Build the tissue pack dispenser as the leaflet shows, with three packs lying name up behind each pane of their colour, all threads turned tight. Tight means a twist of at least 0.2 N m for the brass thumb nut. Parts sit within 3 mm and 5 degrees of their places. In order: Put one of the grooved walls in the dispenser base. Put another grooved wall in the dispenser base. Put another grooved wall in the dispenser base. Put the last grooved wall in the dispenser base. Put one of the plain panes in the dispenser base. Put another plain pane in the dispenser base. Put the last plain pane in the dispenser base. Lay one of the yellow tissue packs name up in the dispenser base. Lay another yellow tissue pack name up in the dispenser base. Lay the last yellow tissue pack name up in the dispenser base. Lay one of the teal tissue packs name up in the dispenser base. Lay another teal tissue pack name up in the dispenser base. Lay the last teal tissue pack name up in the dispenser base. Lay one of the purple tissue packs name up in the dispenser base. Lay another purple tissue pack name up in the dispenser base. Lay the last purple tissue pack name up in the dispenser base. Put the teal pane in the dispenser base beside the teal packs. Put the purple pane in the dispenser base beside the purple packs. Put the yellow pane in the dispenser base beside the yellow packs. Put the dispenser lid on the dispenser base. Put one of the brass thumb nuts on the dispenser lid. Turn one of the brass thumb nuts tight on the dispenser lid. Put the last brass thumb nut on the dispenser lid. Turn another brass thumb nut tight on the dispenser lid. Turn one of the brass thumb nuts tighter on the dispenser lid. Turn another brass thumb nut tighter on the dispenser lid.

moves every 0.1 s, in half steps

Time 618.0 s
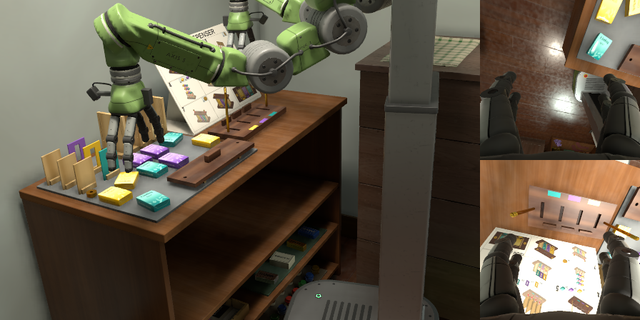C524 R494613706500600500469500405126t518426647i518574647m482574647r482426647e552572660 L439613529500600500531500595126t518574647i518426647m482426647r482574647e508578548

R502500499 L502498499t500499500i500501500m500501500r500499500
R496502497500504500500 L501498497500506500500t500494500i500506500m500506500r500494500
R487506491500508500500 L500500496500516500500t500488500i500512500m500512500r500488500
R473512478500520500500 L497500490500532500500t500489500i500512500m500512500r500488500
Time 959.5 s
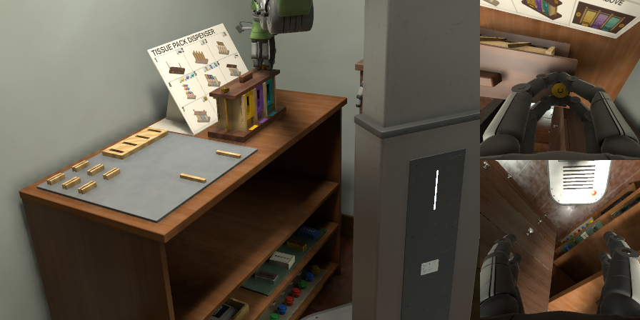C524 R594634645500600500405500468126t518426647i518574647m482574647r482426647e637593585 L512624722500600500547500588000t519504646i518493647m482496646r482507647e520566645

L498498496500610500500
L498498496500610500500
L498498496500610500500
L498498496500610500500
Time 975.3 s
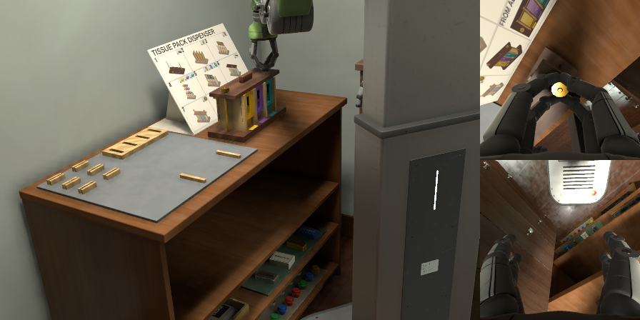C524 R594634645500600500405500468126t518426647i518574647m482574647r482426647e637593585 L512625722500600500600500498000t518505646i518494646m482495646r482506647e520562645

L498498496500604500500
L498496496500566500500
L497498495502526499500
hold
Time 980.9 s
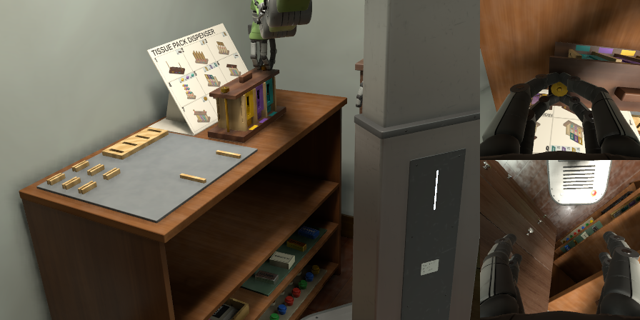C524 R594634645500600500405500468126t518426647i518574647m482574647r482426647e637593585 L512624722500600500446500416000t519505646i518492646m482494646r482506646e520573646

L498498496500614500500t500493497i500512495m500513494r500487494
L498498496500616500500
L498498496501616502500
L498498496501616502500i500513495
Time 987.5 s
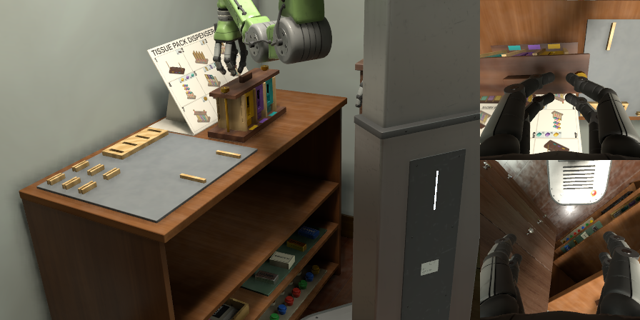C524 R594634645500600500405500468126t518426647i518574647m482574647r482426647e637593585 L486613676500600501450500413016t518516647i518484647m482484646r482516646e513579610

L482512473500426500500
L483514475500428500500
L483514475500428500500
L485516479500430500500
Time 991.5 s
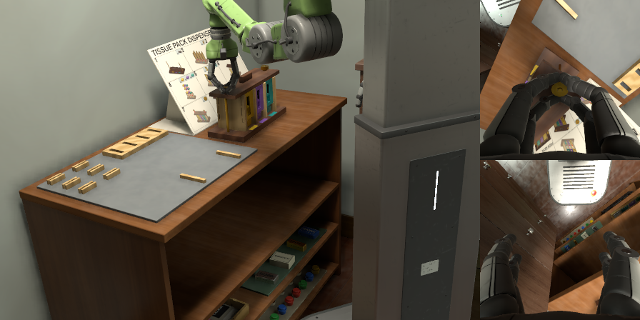C524 R594634645500600500405500468126t518426647i518574647m482574647r482426647e637593585 L480624668500600500400500504000t519505646i518494647m482495645r482506646e514577601

L499498498500612500500t500493497i500514494m500510495r500489495
L499498498501612502500t500494497i500513494m500509496r500490496e501498497
L499498498501612502500t500493497i500514494m500511495r500489495e500506500
L499498498500612500500i500515493r500488495
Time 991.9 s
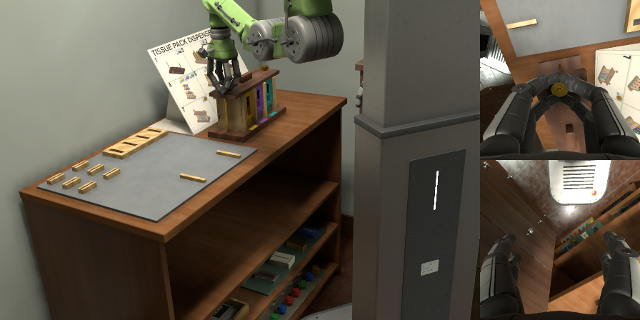C524 R594634645500600500405500468126t518426647i518574647m482574647r482426647e637593585 L480624668500600500434500575000t519505646i518493647m482495645r482507646e515576601

L499498498500612500500e500498500
L499498498500612500500
Re500500500 L499498498500612500500i500514494m500509496r500489495e500504500
L498498496500612500500i500515493m500510495r500487494e500508500
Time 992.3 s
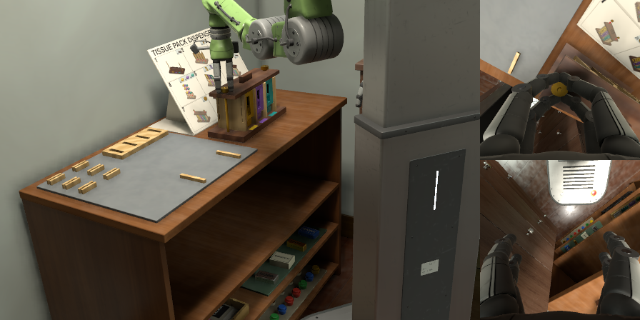C524 R594634645500600500405500468126t518426647i518574647m482574647r482426647e637593585 L480624668500600500509500600000t519505646i518493647m482496645r482507646e515575601

L498498496502612499500
L499498498500612500500t499493496m500510495
L499498498500612500500
L499498498500612500500
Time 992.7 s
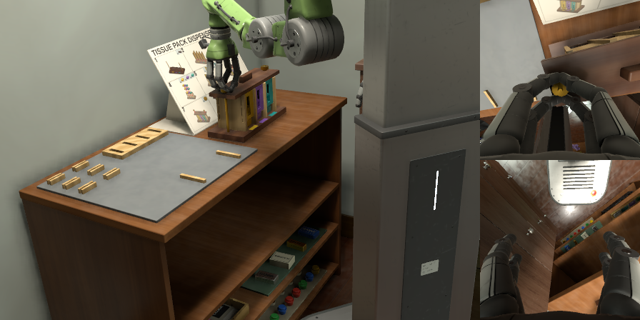C524 R594634645500600500405500468126t518426647i518574647m482574647r482426647e637594585 L480624668500600500578500562000t519503645i518495646m482499644r482507646e515573600

L499498498502612499500
L500498500502606499500t500496499i500510496m500504498r500491496
L502498499500568500500t499495498i500512495m500505498r500491496
L502498499500526500500t499495498i500511495m500506497r500489495
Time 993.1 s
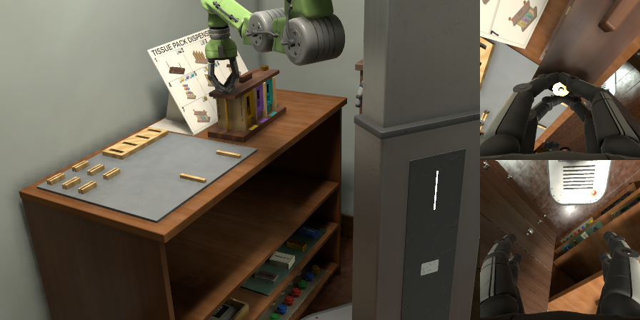C524 R594634645500600500405500468126t518426647i518574647m482574647r482426647e637594585 L480624668500600500600500499000t519503645i518495647m482499644r482508646e515570600

Lt499494497i500514493m500507496r500486493
Li500514493
Lm500507497r500486494
L502500499501496502500t500501499i500506496m500500499r500493496e500510500
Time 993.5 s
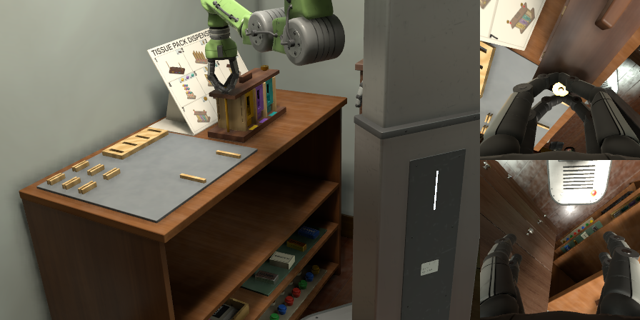C524 R594634645500600500405500468126t518426647i518574647m482574647r482426647e637594585 L480624668500600500600500497000t519503645i518494647m482498644r482509647e515570600

L502500499501486502500t500513501i500492499m500487502r500506499
L501498497500452500500t500521502i500482500m500478503r500515500
L501498497500418500500t500520502i500481501m500478503r500516501
L502500499500400500500m500484502r500512501
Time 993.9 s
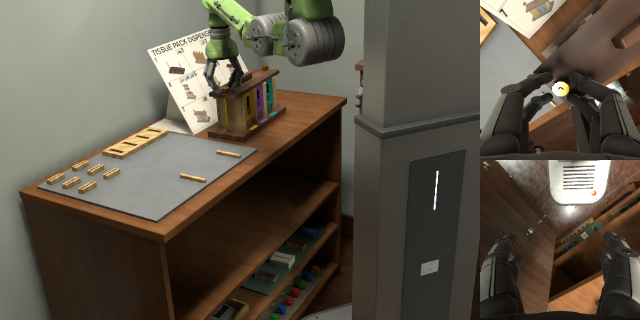C524 R594634645500600500405500468126t518426647i518574647m482574647r482426647e637594585 L480624668500600500593500538029t519523647i518479647m482478647r482522647e515573600

L502500499500396500500t500504500m500494500
L499498498500396500500
L499498498500394500500
L501498497500394500500
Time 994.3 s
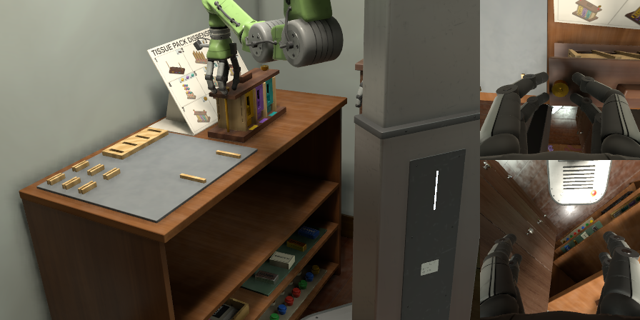C524 R594634645500600500405500468126t518426647i518574647m482574647r482426647e637594585 L480624668500600500549500587035t519525647i518475647m482475647r482525647e515577601

L501500497500394500500
L502500499500396500500
L502498499500396500500
L501498497500396500500
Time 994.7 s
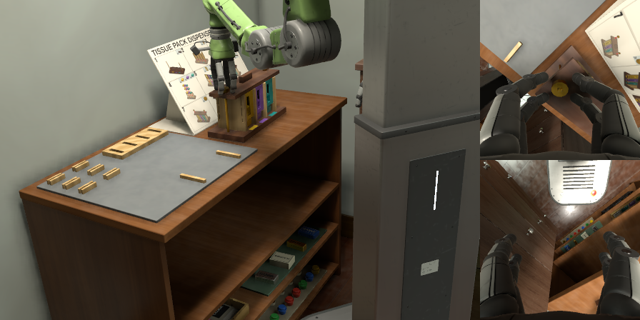C524 R594634645500600500405500468126t518426647i518574647m482574647r482426647e637594585 L480624668500600500476500597035t519525647i518475647m482475647r482525647e514581602

L502498499500402500500
L504498503500438500500
L506500504500476500500
L510500506
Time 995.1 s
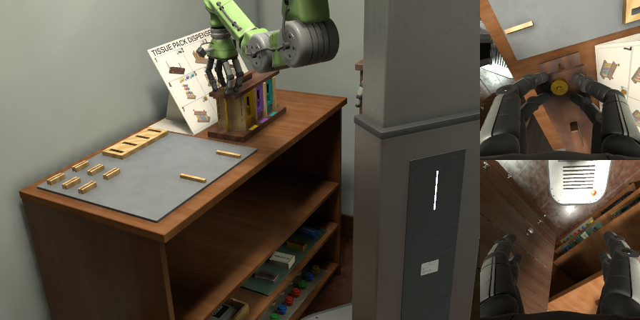C524 R594634645500600500405500468126t518426647i518574647m482574647r482426647e637594585 L481624669500600500434500575035t519525647i518475647m482475647r482525647e514583603

L513500507
L513498507
L510498506
L507500505
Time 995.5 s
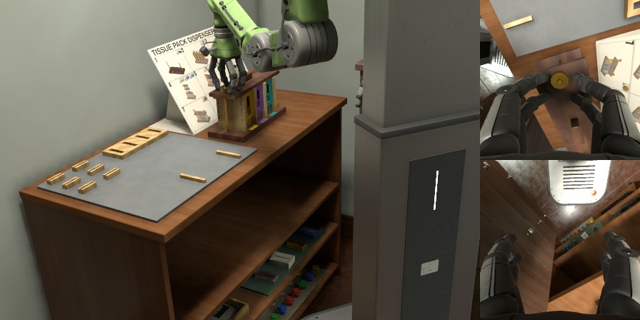C524 R594634645500600500405500468126t518426647i518574647m482574647r482426647e637594585 L483624671500600500434500575035t519525647i518475647m482475647r482525647e514583604

L506500504
hold
hold
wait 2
L501498497500496500500
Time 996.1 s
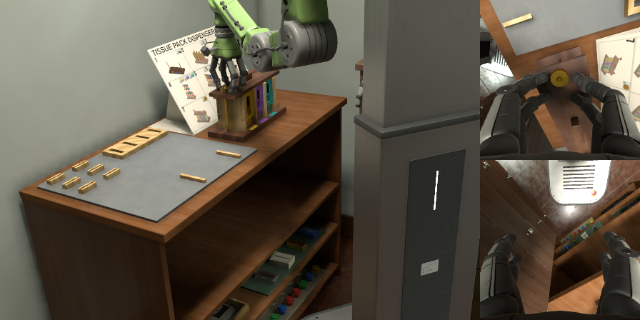C524 R594634645500600500405500468126t518426647i518574647m482574647r482426647e637594585 L483624671500600500434500575035t519525647i518475647m482475647r482525647e514584604

L503498496500494500500
hold
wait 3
Lt500494500i500506500m500505500r500494500
Lt500489500i500512500m500511500r500488500
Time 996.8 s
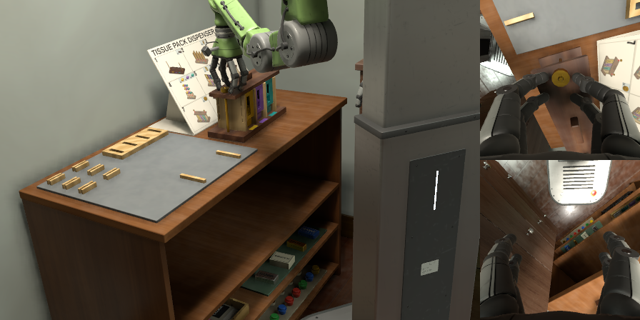C524 R594634645500600500405500468126t518426647i518574647m482574647r482426647e637594585 L484624671500600500432500574033t519524647i518476647m482476647r482524647e515584604

Lt500488500i500513500m500512500r500487500
Lt500498499i500504499m500504499r500496499
Lt500488494i500517491m500514493r500486492
Lt500478488i500531482m500526485r500474484
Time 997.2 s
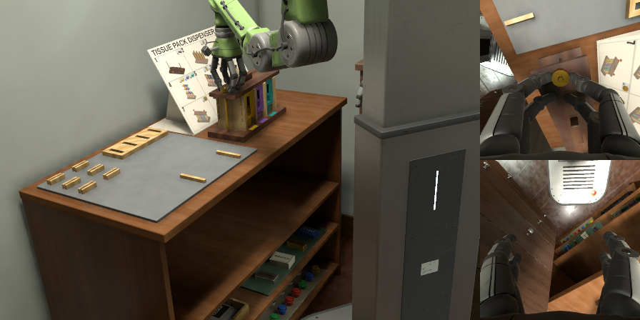C524 R594634645500600500405500468126t518426647i518574647m482574647r482426647e637594585 L484624671500600500432500574021t519519647i518482647m482487645r482512645e515584604

Lt500473485i500536478m500530481r500469480
Li500535480m500522487r500478487
Lt500472486i500538478m500524486r500477486
hold
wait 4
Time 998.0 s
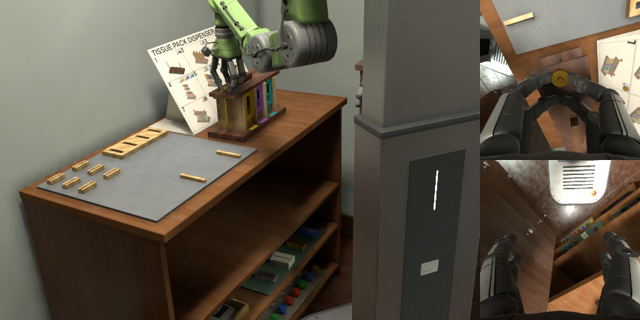C524 R594634645500600500405500468126t518426647i518574647m482574647r482426647e637594585 L484625671500600500433500574018t519517646i518483646m482495641r482504641e515584604

L503498496500508500500
L504498496500522500500
L504496494500526500500
hold
